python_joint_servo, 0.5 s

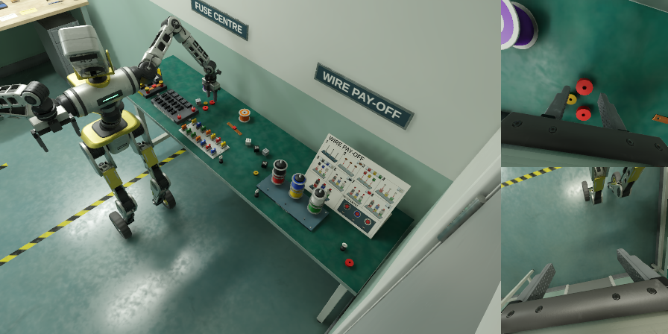R joints -4 128 40 111 -42 102 -138, 296 -273 437, 0 0 -100, 0 100 0, 110. L joints 50 126 -105 104 -71 40 57, 69 595 53, 0 0 -100, 100 3 0, 50. Torso joints 426. Base. Camera 1350 -387 1315, -44 47 -77, 69 72 4
right.servo_j([-0.074, 2.231, 0.704, 1.933, -0.724, 1.779, -2.412])
right.gripper.move(0.110)
left.servo_j([0.873, 2.206, -1.831, 1.815, -1.244, 0.695, 0.990])
left.gripper.move(0.050)
torso.move(0.426)
base.move(0.000, 0.000, 0.000)

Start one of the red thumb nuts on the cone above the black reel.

right.servo_j([-0.074, 2.231, 0.704, 1.934, -0.725, 1.778, -2.412])
left.servo_j([0.882, 2.180, -1.863, 1.801, -1.258, 0.666, 0.994])
